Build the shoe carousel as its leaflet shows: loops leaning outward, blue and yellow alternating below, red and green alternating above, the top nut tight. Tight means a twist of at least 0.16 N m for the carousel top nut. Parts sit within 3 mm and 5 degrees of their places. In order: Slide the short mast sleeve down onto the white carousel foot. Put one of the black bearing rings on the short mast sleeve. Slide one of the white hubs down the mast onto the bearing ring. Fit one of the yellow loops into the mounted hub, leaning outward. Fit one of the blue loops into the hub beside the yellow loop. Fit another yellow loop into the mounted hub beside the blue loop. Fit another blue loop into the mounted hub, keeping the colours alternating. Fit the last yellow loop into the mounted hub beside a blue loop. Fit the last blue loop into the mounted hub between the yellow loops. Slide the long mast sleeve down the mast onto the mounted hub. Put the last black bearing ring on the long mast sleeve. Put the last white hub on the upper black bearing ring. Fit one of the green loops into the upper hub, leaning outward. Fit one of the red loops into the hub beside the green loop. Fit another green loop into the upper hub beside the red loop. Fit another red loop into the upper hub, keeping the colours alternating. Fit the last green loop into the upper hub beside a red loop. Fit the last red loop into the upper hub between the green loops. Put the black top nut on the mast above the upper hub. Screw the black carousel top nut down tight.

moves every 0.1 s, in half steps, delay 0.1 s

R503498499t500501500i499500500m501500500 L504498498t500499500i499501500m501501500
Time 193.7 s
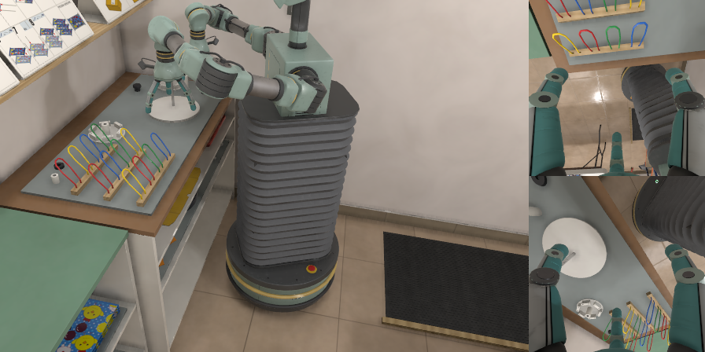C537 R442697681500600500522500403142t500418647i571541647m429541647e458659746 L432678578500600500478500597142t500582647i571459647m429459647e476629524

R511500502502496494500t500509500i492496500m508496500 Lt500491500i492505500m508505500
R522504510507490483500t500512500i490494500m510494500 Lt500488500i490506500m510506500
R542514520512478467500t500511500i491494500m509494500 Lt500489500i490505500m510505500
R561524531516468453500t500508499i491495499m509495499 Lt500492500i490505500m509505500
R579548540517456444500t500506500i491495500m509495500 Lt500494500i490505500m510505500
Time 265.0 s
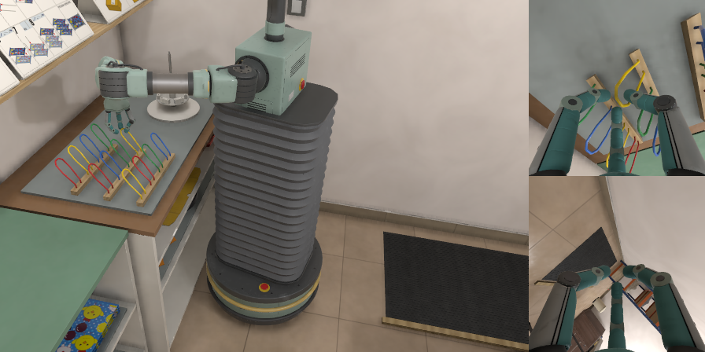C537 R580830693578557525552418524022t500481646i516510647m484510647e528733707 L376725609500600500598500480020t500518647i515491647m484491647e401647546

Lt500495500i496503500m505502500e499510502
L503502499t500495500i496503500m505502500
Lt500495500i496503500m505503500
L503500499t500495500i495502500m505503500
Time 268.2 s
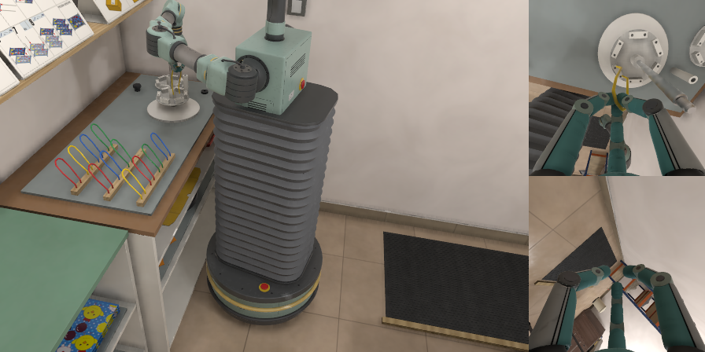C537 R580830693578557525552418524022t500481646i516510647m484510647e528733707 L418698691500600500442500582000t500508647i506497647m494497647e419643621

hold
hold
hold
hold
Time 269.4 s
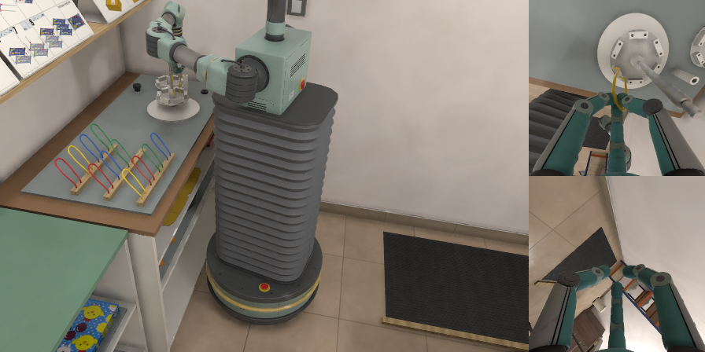C537 R580830693578557525552418524022t500481646i516510647m484510647e528733707 L418699691500600500443500582000t500508647i506497647m494497647e419644621

hold
hold
hold
hold
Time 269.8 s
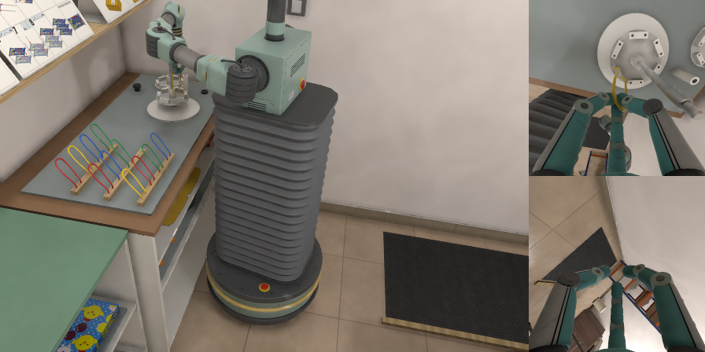C537 R580830693578557525552418524022t500481646i516510647m484510647e528733707 L418699691500600500443500582000t500508647i506497647m494497647e419644621

L502498497
L504502498501498498500
L507504497501496498500
L507506497501494498500
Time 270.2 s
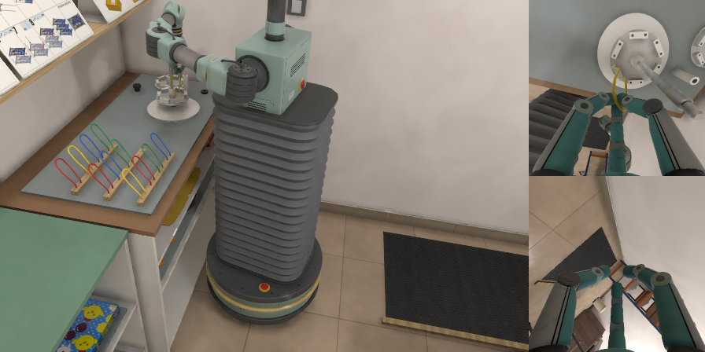C537 R580830693578557525552418524022t500481646i516510647m484510647e528733707 L418700691500600500442500582000t500508647i506497647m494497647e419644621

L508506495
L507506497501496498500
L505508496
L504510498
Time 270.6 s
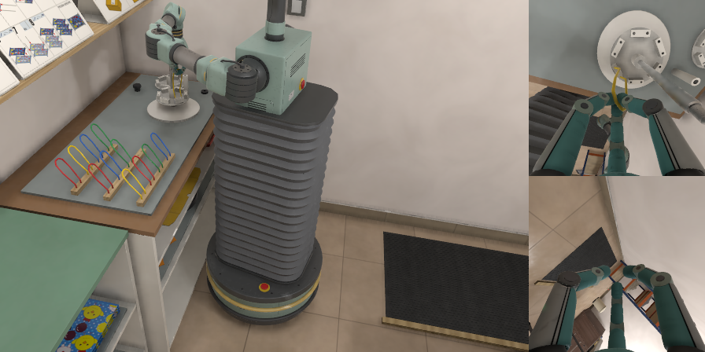C537 R580830693578557525552418524022t500481646i516510647m484510647e528733707 L419701691501600501440500580000t500508647i506497647m494497647e418646620

L502508497
hold
hold
hold
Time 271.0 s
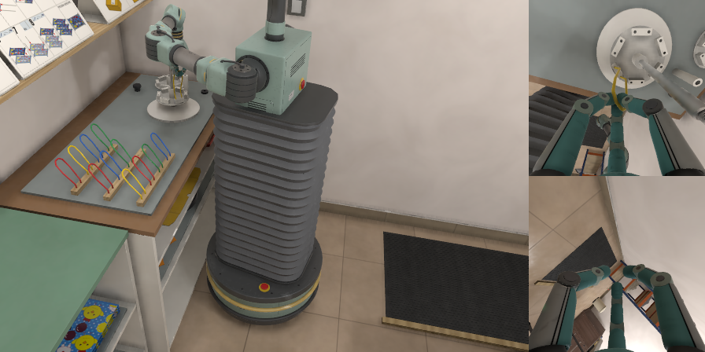C537 R580830693578557525552418524022t500481646i516510647m484510647e528733707 L419703691501600501440500580000t500508647i506497647m494497647e418646620

hold
L507502490
L512506482
L519510467
L526512457
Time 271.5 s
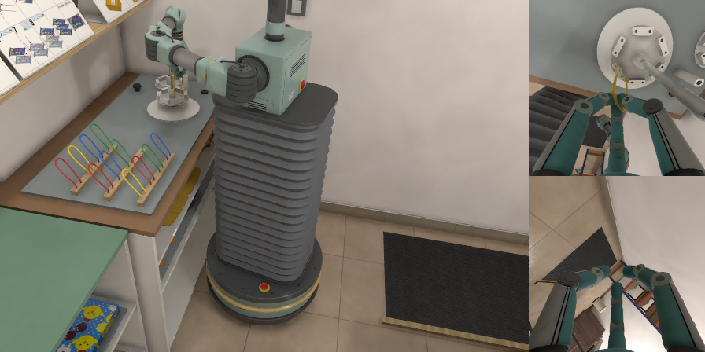C537 R580830693578557525552418524022t500481646i516510647m484510647e528733707 L420703691501600501440500580000t500508647i506497647m494497647e417647620

L530516450t500494497e473526461
L532518451
L527522458
L521524468
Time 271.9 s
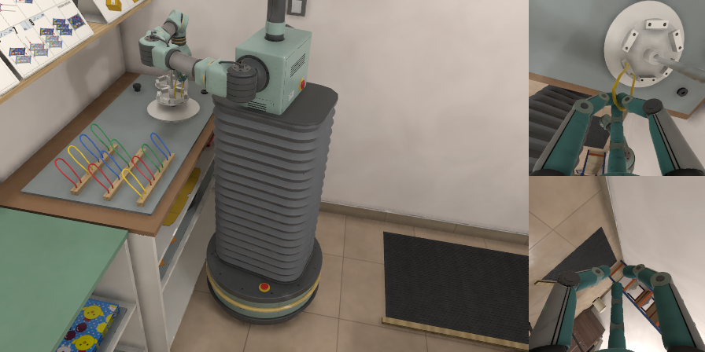C537 R580830693578557525552418524022t500481646i516510647m484510647e528733707 L424706684501600501440500580000t500508647i506497647m494497647e413650614

L513526480
L505526484500504500500
L489518483500518500500
L469510475500538500500
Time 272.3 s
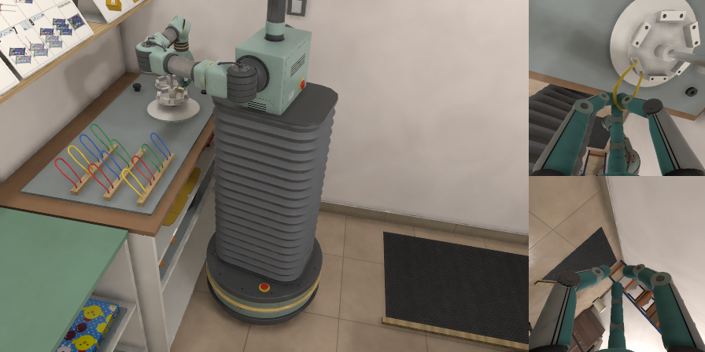C537 R580830693578557525552418524022t500481646i516510647m484510647e528733707 L426710680501600501440500580000t500508647i506497647m494497647e412653611

L443502467500562500500
L420498465500584500500
L403496470500598500500
L396496480500606500500
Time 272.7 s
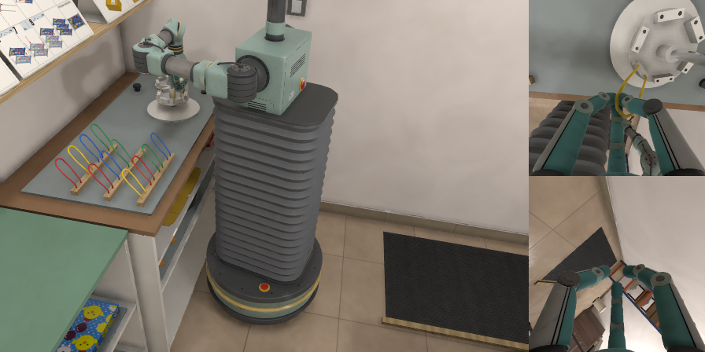C537 R580830693578557525552418524022t500481646i516510647m484510647e528733707 L419712677501600500463500593000t500507647i506497647m494497647e409652607

L392496494500608500500
L394496509500608500500
L404496519500600500500
L422496521502582501500
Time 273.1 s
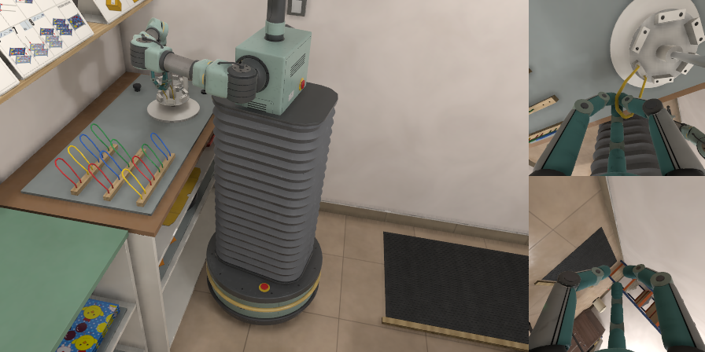C537 R580830693578557525552418524022t500481646i516510647m484510647e528733707 L403712675502600499518500598000t500507647i506497647m494497647e409647606

L467496507502538501500
L508496491502494501500e494510494
L525496483502476501500
L523498484502478501500
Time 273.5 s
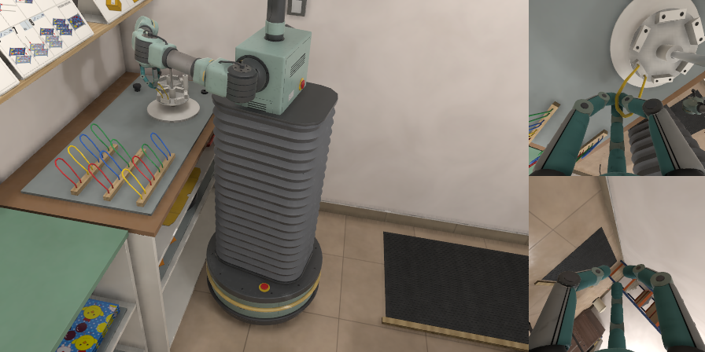C537 R580830693578557525552418524022t500481646i516510647m484510647e528733707 L395711678502600499546500589000t500507647i506497647m494497647e411646610

hold
L505498496
hold
hold
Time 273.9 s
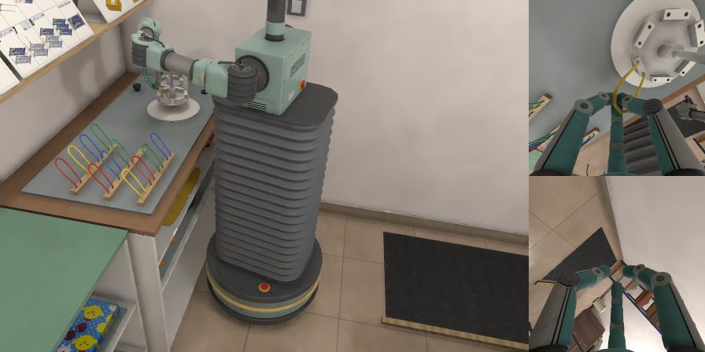C537 R580830693578557525552418524022t500481646i516510647m484510647e528733707 L397712676501600500537500593000t500508647i506497647m494497647e409648607

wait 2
Lt500496498i494503496m507504496
Lt500502499i501499498m500500498
Lt500510499i508495499m491495499
Lt500512500i510494500m489493500
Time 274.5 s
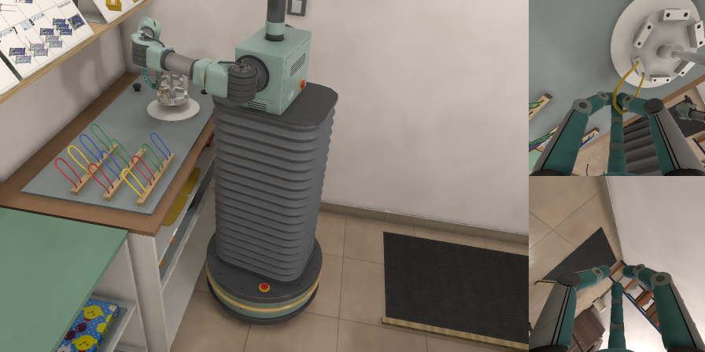C537 R580830693578557525552418524022t500481646i516510647m484510647e528733707 L397711676501600500537500593001t500509646i508496646m493496646e409648607

hold
hold
Lt500501500
Li501499500
L502486497
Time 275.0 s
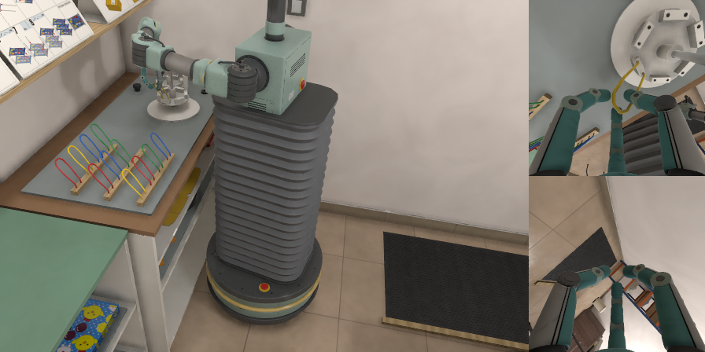C537 R580830693578557525552418524022t500481646i516510647m484510647e528733707 L397711676501600500537500593023t500520646i517491646m483490647e409648607

L503466495
L505444482500508500500
L509430458500518500500
L512434427500536500500
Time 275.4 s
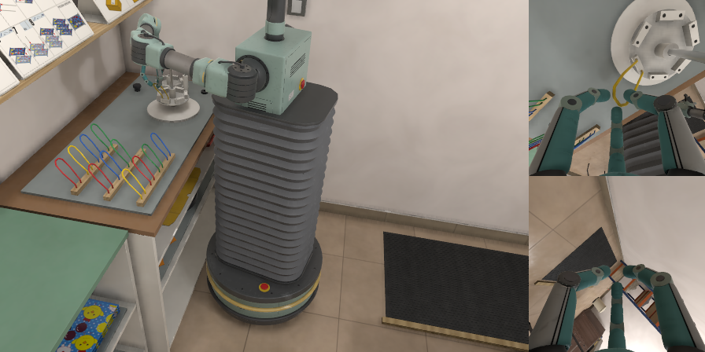C537 R580830693578557525552418524022t500481646i516510647m484510647e528733707 L398705674501600500540500592024t500520646i517490646m483490647e409643605

L515452393500556500500
L516476367500574500500
L518494349500588500500
L519506340501594498500
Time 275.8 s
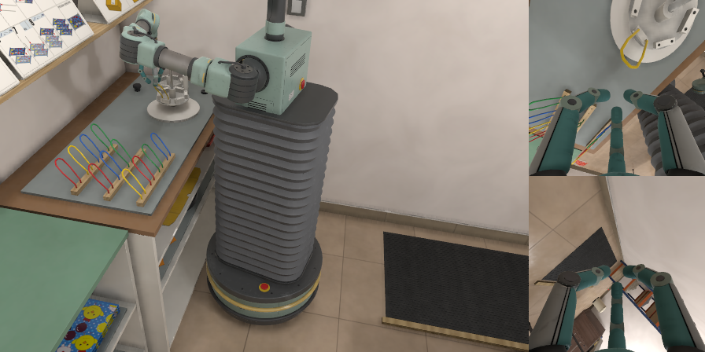C537 R580830693578557525552418524022t500481646i516510647m484510647e528733707 L399700660500600500563500577024t500520646i517490646m483490647e405638593

L522512335501598498500
L520518334500598500500
L523522333500598500500
L522528338500592500500
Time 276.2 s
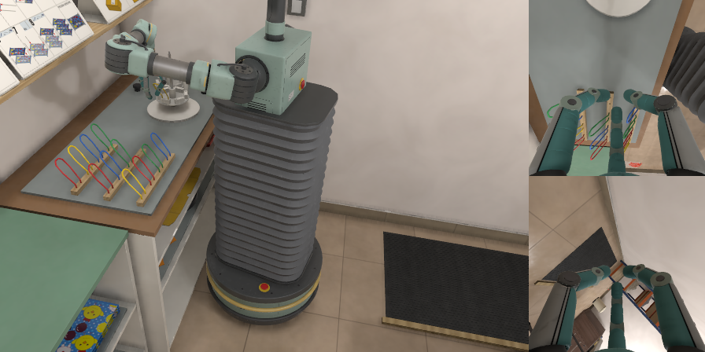C537 R580830693578557525552418524022t500481646i516510647m484510647e528733707 L402702635500600500593500536024t500520646i517490646m483490647e401636568

L522532342500582500500
L521538358498568499500
L517542382498552499500
L514546416498536499500
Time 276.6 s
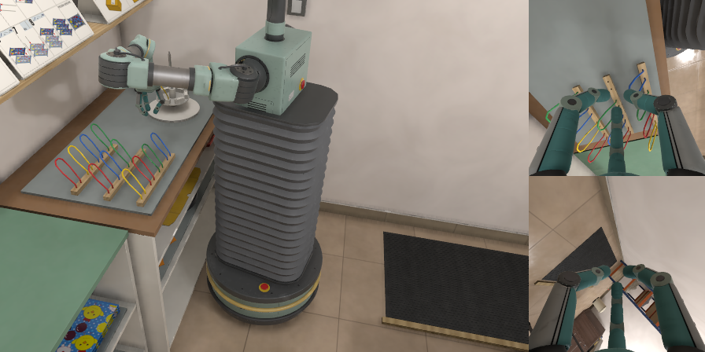C537 R580830693578557525552418524022t500481646i516510647m484510647e528733707 L405708610500600500600500491024t500520646i517490646m483490647e404637540

L510550452
L505544477500510500500
L503530492
hold
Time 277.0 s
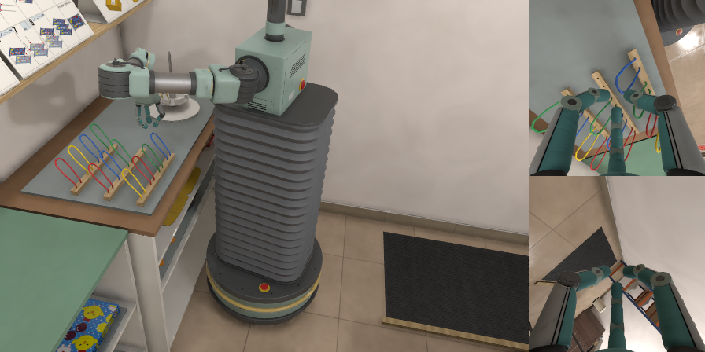C537 R580830693578557525552418524022t500481646i516510647m484510647e528733707 L406715604500600500598500482024t500520646i517490646m483490647e405640535

hold
hold
hold
L503498499
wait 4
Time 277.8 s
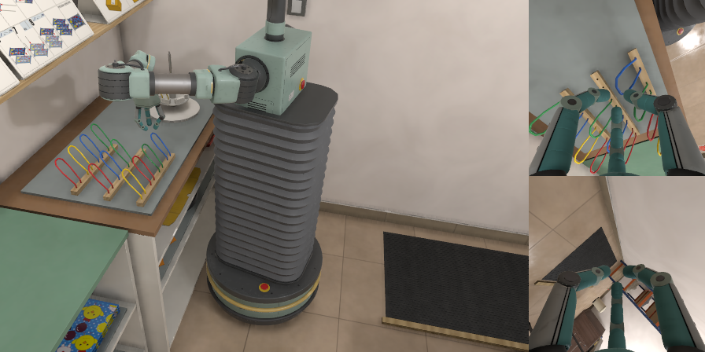C537 R580830693578557525552418524022t500481646i516510647m484510647e528733707 L406716603500600500598500482024t500520646i517490646m483490647e405642535

L503498502
hold
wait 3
L502516497500502500500
L501532496
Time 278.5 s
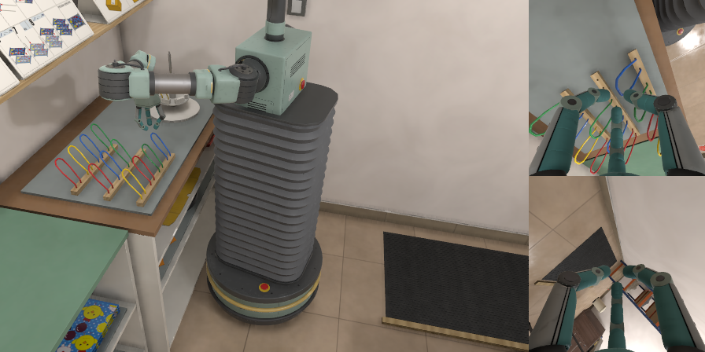C537 R580830693578557525552418524022t500481646i516510647m484510647e528733707 L406716604500600500598500482024t500520646i517490646m483490647e405642535

L501546496
L499548497
L501536498
hold
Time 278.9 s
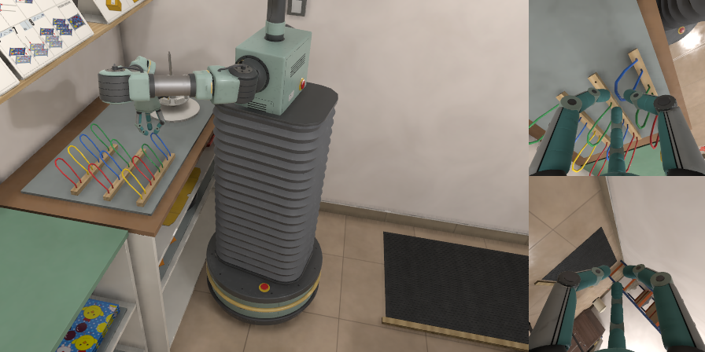C537 R580830693578557525552418524022t500481646i516510647m484510647e528733707 L406722603500600500598500481024t500520646i517490646m483490647e404645535

hold
hold
hold
Lt500496500i497502500m504503500
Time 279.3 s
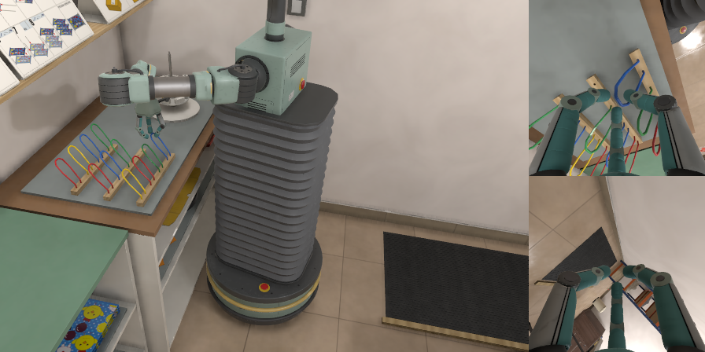C537 R580830693578557525552418524022t500481646i516510647m484510647e528733707 L406725603500600500598500481024t500520646i517490646m483490647e404647536

L501500498i496502500m505503500
Lt500495500i496502500
L503502499t500495500i496502500m505503499
Lt500496500i496502500m505503499
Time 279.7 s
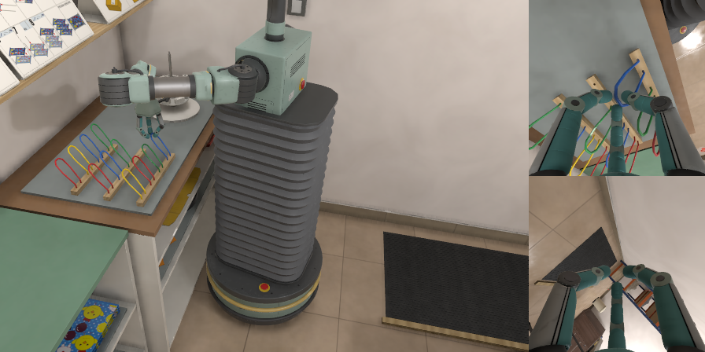C537 R580830693578557525552418524022t500481646i516510647m484510647e528733707 L406725603500600500598500481014t500515646i514492646m487493647e404647536

L503502499t500495500i496503500m505503500
Lt500495500i496503500m504502500
L503498499t500495500i496503500m504503500
L503482499t500501500i495503500m500500499
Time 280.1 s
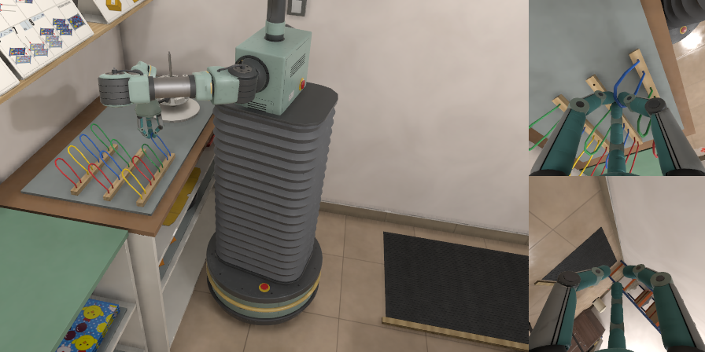C537 R580830693578557525552418524022t500481646i516510647m484510647e528733707 L406726603500600500598500481003t500509647i509495647m493495647e404647536

L511464498i495503500m499500500
L529446495t500496498i497502498m504502498
L548434496499496502500t500492497i494503495m509505496
L554426512499482502500t500492497
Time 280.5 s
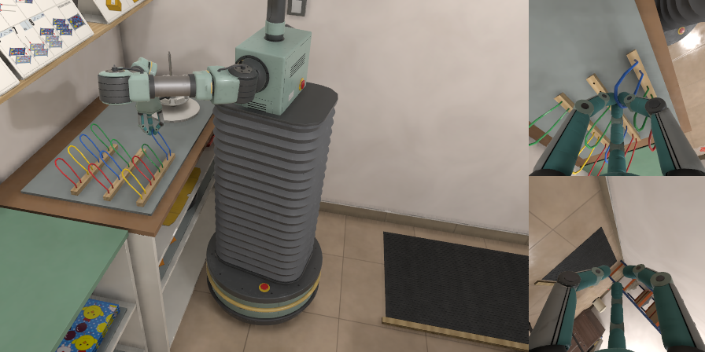C537 R580830693578557525552418524022t500481646i516510647m484510647e528733707 L409720603500600500598500481000t500508646i506497647m494496646e405644535

L548422536500462500500i494503496
L536422573500434500500
L524426609500410500500
L519436635498390499500
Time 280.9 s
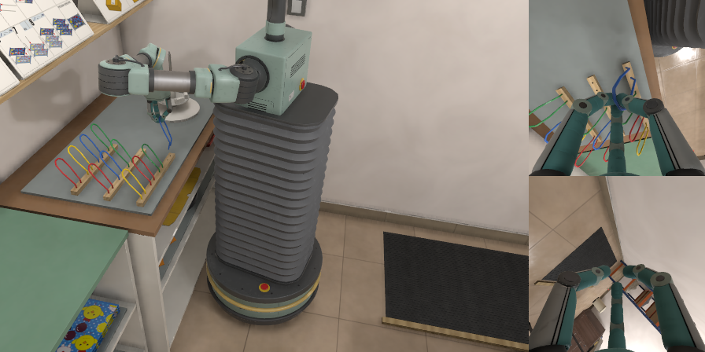C537 R580830693578557525552418524022t500481646i516510647m484510647e528733707 L415709609500600500600500502000t500507646i507496646m494496646e404640539

L518446651501378498500
L519454658501372498500e488508662
L519458661500368500500e498510664
L518460662500368500500e510508664
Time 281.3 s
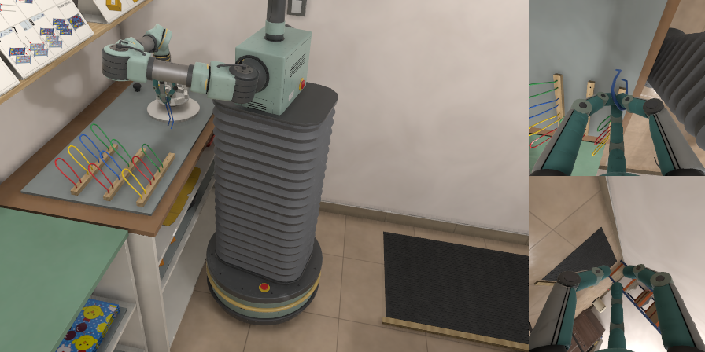C537 R580830693578557525552418524022t500481646i516510647m484510647e528733707 L417701632500600500580500561000t500507646i507496646m494496646e400638561

L518460662502368501500e521508662
L516462661502368501500
L516464661502366501500
L515468660502368501500
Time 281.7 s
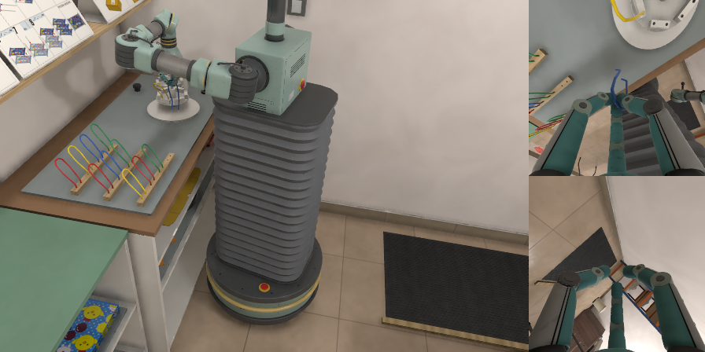C537 R580830693578557525552418524022t500481646i516510647m484510647e528733707 L419696657500600499522501598000t500507646i507496646m494496646e403639586

R501498498 L514474657502370501500
L512484642502384501500
L507494621502402501500
L499512590501432503500
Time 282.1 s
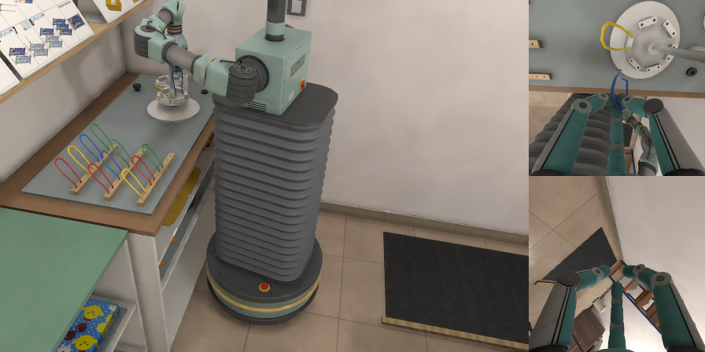C537 R580830693578557525552418524022t500481646i516510647m484510647e528733707 L421692683501600499451501587000t500507646i507496646m494496646e414639614

L489528560501460503500
L488538533
L490538515
L495526504
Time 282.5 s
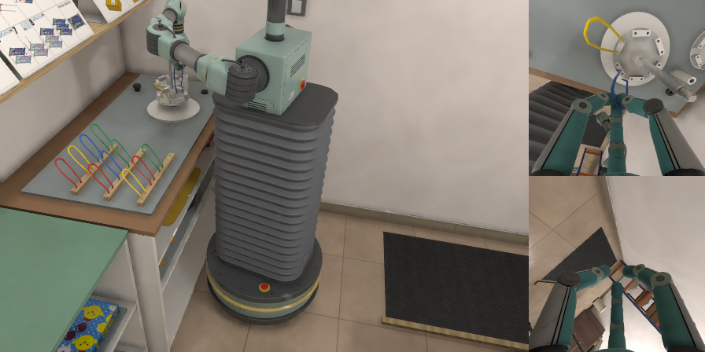C537 R580830693578557525552418524022t500481646i516510647m484510647e528733707 L420697691500600499437501577000t500507646i507496646m494496646e419643621

L500514500
hold
hold
hold
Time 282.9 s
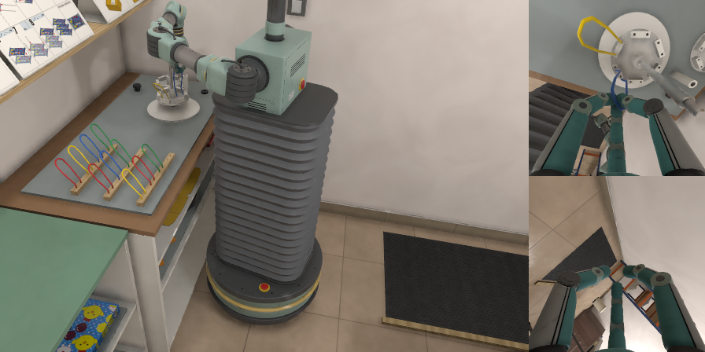C537 R580830693578557525552418524022t500481646i516510647m484510647e528733707 L419699692500600499437500577000t500507646i507496646m494496646e419644622

hold
hold
hold
L501496496
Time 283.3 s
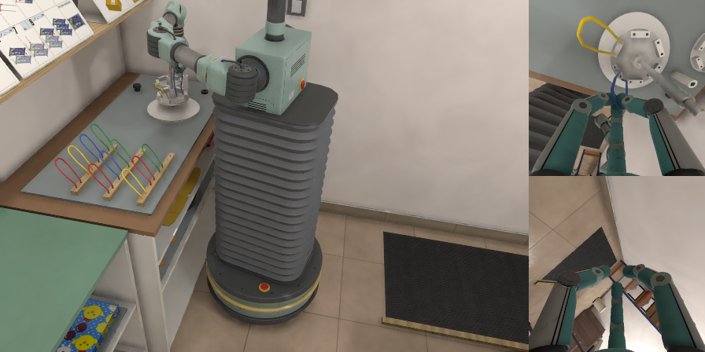C537 R580830693578557525552418524022t500481646i516510647m484510647e528733707 L419699692500600499437500578000t500507646i507496646m494496646e419644622

L499496494
hold
hold
hold
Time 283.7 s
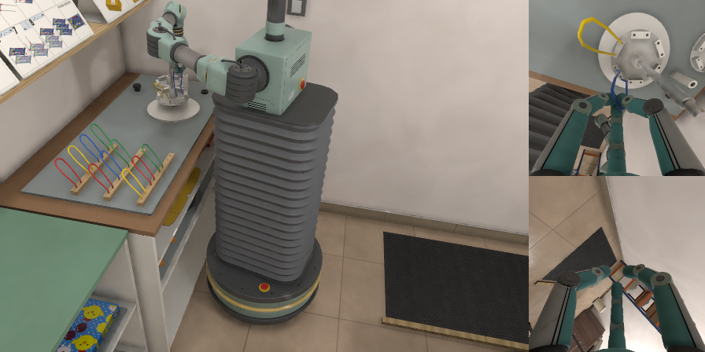C537 R580830693578557525552418524022t500481646i516510647m484510647e528733707 L419699692500600499437500578000t500507646i507496646m494496646e419644621

hold
hold
hold
hold
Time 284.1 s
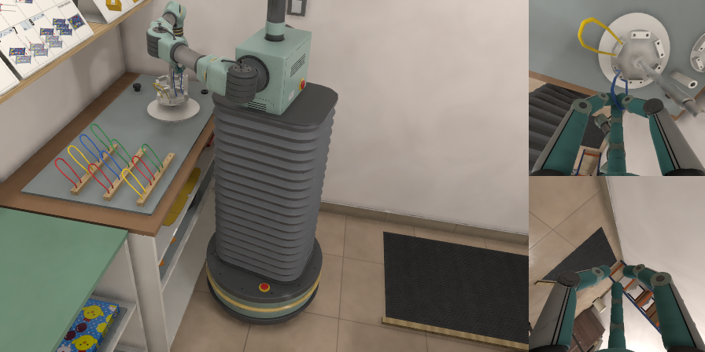C537 R580830693578557525552418524022t500481646i516510647m484510647e528733707 L419699692500600499437500578000t500507646i507496646m494496646e419644621

hold
hold
L502500497
L501504496
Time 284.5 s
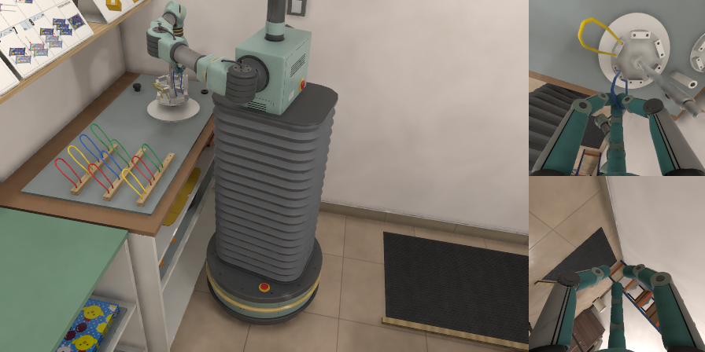C537 R580830693578557525552418524022t500481646i516510647m484510647e528733707 L419699692500600499437500578000t500507646i507496646m494496646e419644621

L501506496
L499508494500502500500
L499508494
L500508493
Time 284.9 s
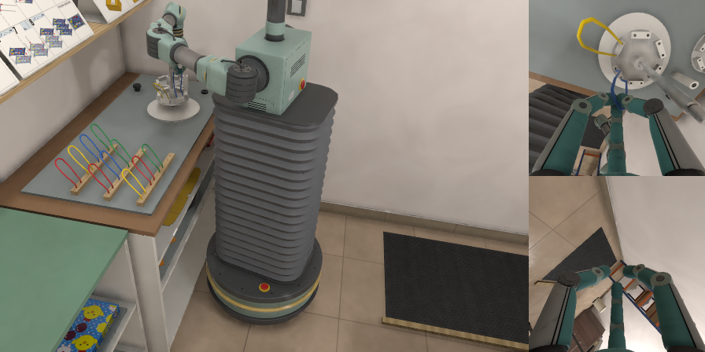C537 R580830693578557525552418524022t500481646i516510647m484510647e528733707 L419701691500600499437500578000t500507646i507496646m494496646e419645621

L499510494
L501510496
L501508496
hold
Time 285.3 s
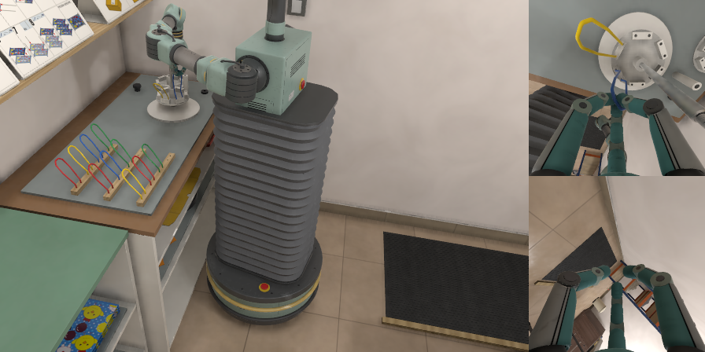C537 R580830693578557525552418524022t500481646i516510647m484510647e528733707 L419703691500600499438500578000t500507646i507496646m494496646e418646621

hold
hold
hold
L508500491503502499500
L514504483
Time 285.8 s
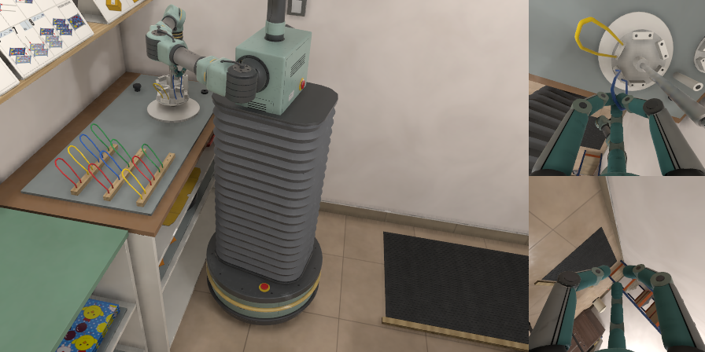C537 R580830693578557525552418524022t500481646i516510647m484510647e528733707 L419703691500600499438500578000t500507646i507496646m494496646e418646620

L526508471e481522478
Re500500500 L532510461500502500500
L540514457
L538518456
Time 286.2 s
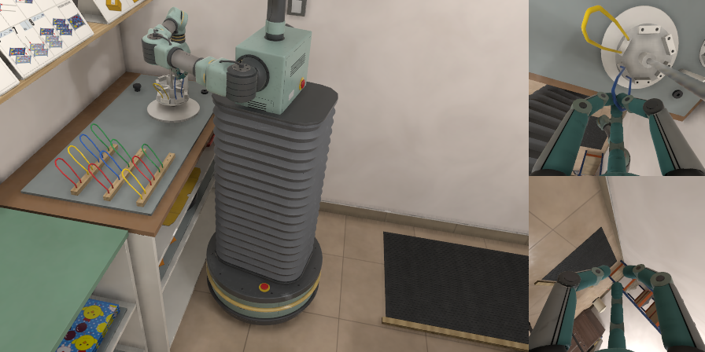C537 R580830693578557525552418524022t500481646i516510647m484510647e529733707 L422704687500600500438500579000t500507646i507496646m494496646e416648617

L534522463
L526526471
L518528480
L507526486500502500500
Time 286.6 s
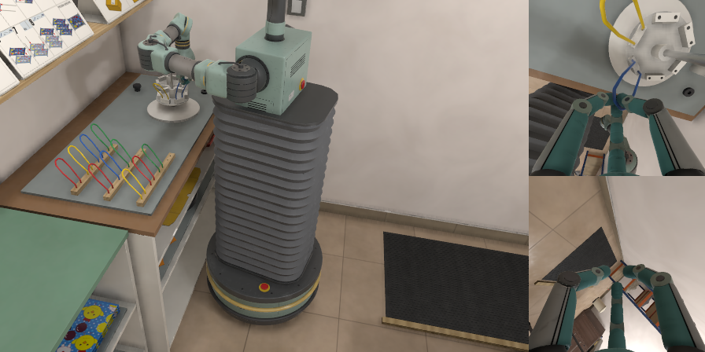C537 R580830693578557525552418524022t500481646i516510647m484510647e529733707 L427708682500600500439500579000t500507646i507496646m494496646e413652613

L490516482500518500500
L469508475500538500500
L444502466500564500500
L421498460500586500500
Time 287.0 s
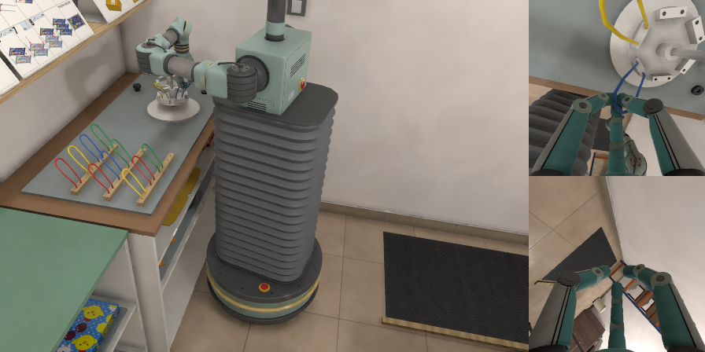C537 R580830693578557525552418524022t500481646i516510647m484510647e529733707 L424711679500600500451500587000t500507646i507497646m494496646e411653610

L403498465500600500500
L392496475500608500500
L388498492500612500500
L390496504502610501500
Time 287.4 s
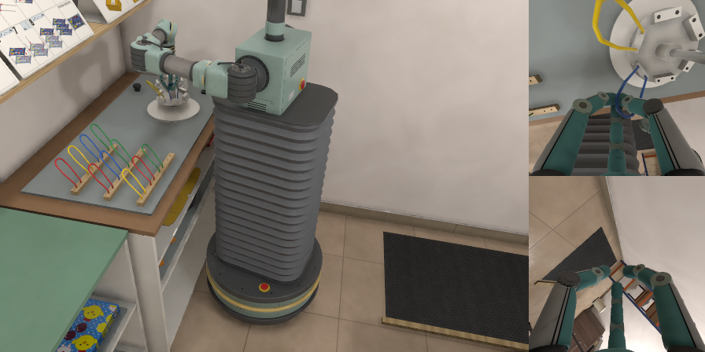C537 R580830693578557525552418524022t500481646i516510647m484510647e529733707 L411712675500600500496500600000t500507646i507497646m494496646e408650605

L401496516502602501500
L420494520502584501500
L464496508502540501500
L508496491502494501500
